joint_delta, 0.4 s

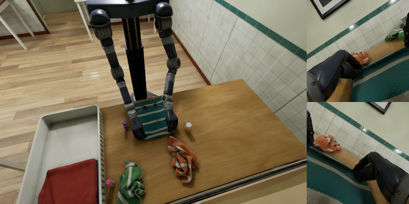R joints -12 24 6 40 -4 16 8, 680 -96 823, 67 18 -72, 73 1 68, 0, tips 16 44 124, 22 50 125, 5 54 125, -12 47 121, -28 49 110. L joints 16 31 -63 41 -105 -26 150, 680 93 826, 67 -17 -72, -73 0 -68, 0, tips 16 -40 125, 21 -54 126, 4 -52 126, -13 -47 122, -27 -49 110. Torso joints 670. Base. Camera 1058 -117 1733, -58 14 -80, 26 97 -1

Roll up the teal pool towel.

R493472505541505487496500t504528484i497483492m500490495l500500500 L531472502544500511463500t503467484i498521490m501509495r500500500l500500500 B500500500
